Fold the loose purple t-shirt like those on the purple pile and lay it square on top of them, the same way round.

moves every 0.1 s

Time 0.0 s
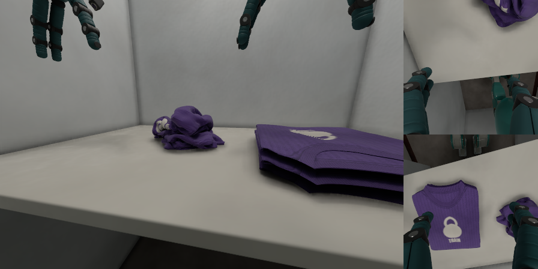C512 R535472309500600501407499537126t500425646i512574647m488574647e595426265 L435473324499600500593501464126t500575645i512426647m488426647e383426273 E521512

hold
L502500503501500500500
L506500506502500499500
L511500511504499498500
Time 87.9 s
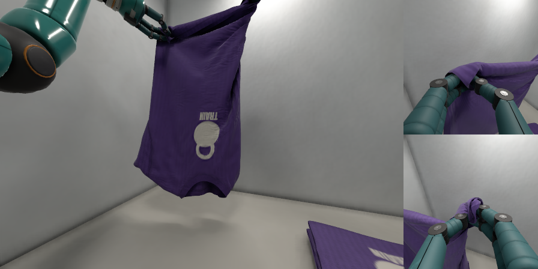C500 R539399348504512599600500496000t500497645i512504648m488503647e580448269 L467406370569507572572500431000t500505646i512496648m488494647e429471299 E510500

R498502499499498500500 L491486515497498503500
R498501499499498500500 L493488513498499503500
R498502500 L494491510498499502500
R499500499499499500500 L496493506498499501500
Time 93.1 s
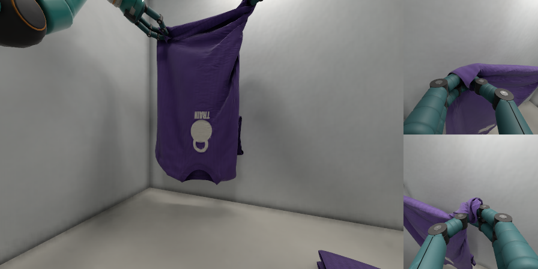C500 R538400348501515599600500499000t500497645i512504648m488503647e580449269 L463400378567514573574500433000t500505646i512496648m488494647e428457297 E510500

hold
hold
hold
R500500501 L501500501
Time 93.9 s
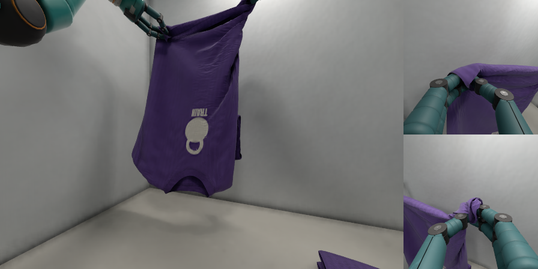C500 R537399347501514599600500499000t500497645i512504648m488503647e580449269 L463400377567514573574500433000t500505646i512496648m488494647e428457297 E510500

hold
hold
hold
hold
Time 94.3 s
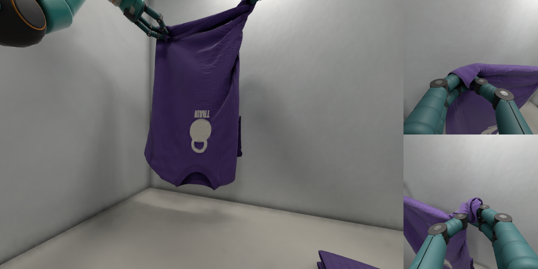C500 R537399348501515599600500499000t500497645i512504648m488503647e580449269 L463400377567514573574500433000t500505646i512496648m488494647e428457297 E510500

hold
hold
hold
hold
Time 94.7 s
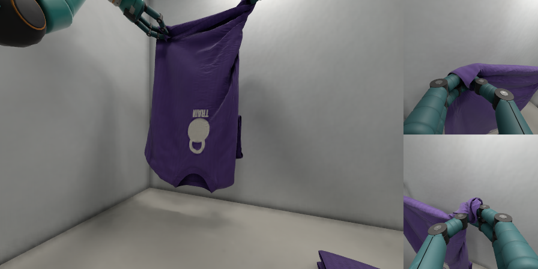C500 R537399348501515599600500499000t500497645i512504648m488503647e580449269 L463400377567514573574500433000t500505646i512496648m488494647e428457297 E510500

hold
hold
hold
hold
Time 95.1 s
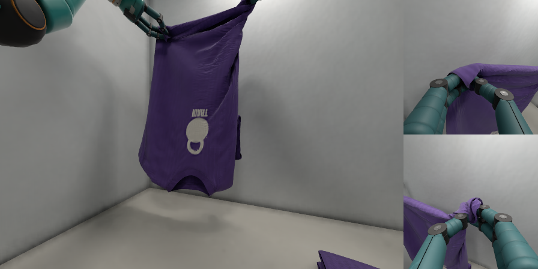C500 R537399348501515599600500499000t500497645i512504648m488503647e580449269 L463400377567514573574500433000t500505646i512496648m488494647e428457297 E510500

hold
hold
hold
hold
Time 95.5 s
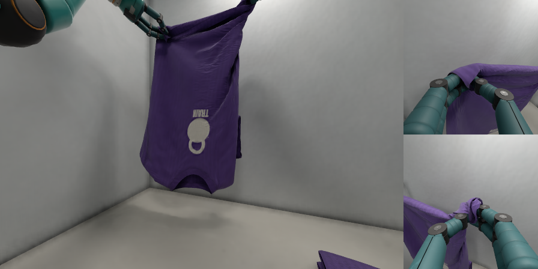C500 R537399348501515599600500499000t500497645i512504648m488503647e580449269 L463400377567514573574500433000t500505646i512496648m488494647e428457297 E510500

hold
hold
hold
hold
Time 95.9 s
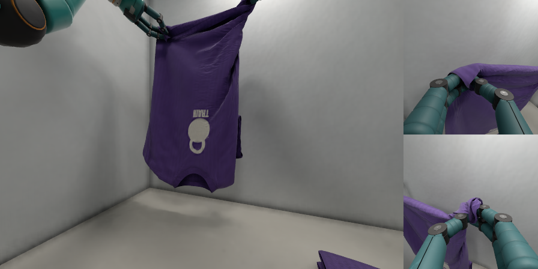C500 R537399348501515599600500499000t500497645i512504648m488503647e580449269 L463400377567514573574500433000t500505646i512496648m488494647e428457297 E510500

hold
hold
hold
hold
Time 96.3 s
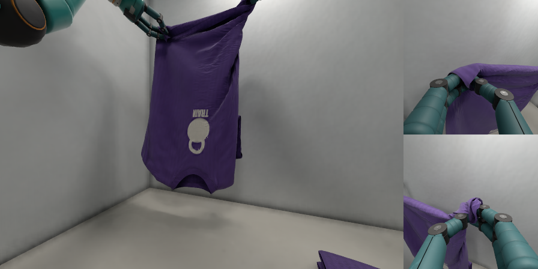C500 R537399348501515599600500499000t500497645i512504648m488503647e580449269 L463400377567514573574500433000t500505646i512496648m488494647e428457297 E510500

hold
hold
hold
hold
